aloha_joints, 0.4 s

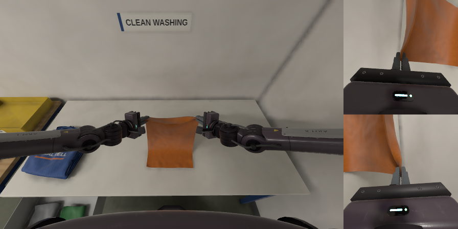R joints 93 60 -131 122 8 -35 12, 537 -136 1129, 78 35 -53, 56 1 83, 4. L joints 88 62 -127 120 9 -28 10, 537 126 1128, 75 -44 -50, -56 0 -83, 3. Torso joints 938. Base. Head 0 50. Camera 133 0 1644, 64 0 -77, 0 -100 0
[1.538, 1.087, -2.209, 2.091, 0.162, -0.481, 0.171, 0.03, 1.623, 1.053, -2.291, 2.122, 0.148, -0.616, 0.217, 0.04, 0.938, 0.000, 0.000, 0.000, -0.001, 0.871]

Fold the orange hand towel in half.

[1.527, 1.118, -2.217, 2.136, 0.181, -0.498, 0.136, 0.00, 1.615, 1.084, -2.306, 2.166, 0.177, -0.634, 0.174, 0.00, 0.938, 0.015, 0.001, -0.001, -0.002, 0.871]
